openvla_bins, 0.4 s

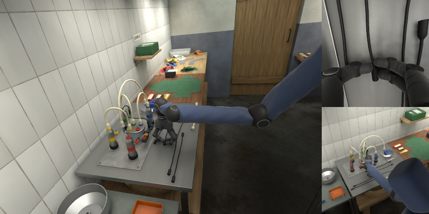R 30 216 1084, 11 87 48, 93 8 -36, 5, tips 0 -17 158, 15 6 160, -15 16 160. Base. Camera 701, -12 -88 -47

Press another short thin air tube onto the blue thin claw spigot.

127 124 126 132 115 129 0 128 132 125 128 124 126 128 124 126 128 128 128
